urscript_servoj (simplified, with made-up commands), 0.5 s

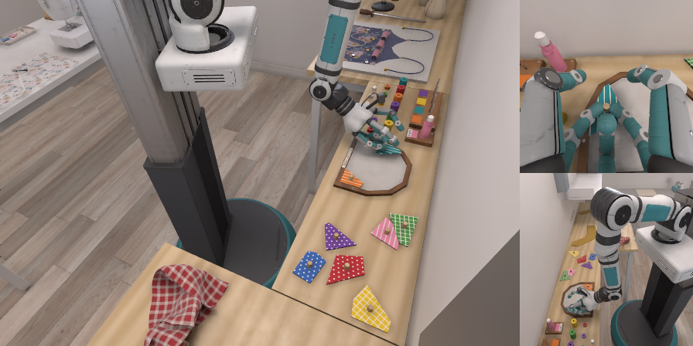R joints -15 65 124 34 -62 150, 551 3 41, 75 -32 -58, -66 -36 -66, 46, tips 0 -59 146, 57 -18 147, 8 10 147, 13 -17 93, -11 -4 147. Torso joints 861. Base. Camera 298 -751 714, -12 67 -73, 99 10 -8
servoj([-0.2628, 1.1317, 2.1658, 0.6019, -1.0801, 2.6216])
rq_move(182)
set_thumb([0.000, -0.059, 0.146])
set_index([0.057, -0.018, 0.147])
set_middle([0.008, 0.010, 0.147])
set_ring([0.013, -0.017, 0.093])
set_little([-0.011, -0.004, 0.147])
set_torso([0.861])
set_base([0.000, 0.000, 0.0000])

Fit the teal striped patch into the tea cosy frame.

servoj([-0.2547, 1.1510, 2.1533, 0.5891, -1.0915, 2.6212])
rq_move(188)
set_index([0.056, -0.019, 0.147])
set_middle([0.003, 0.006, 0.144])
set_little([-0.006, -0.001, 0.144])
set_base([0.000, 0.000, 0.0001])
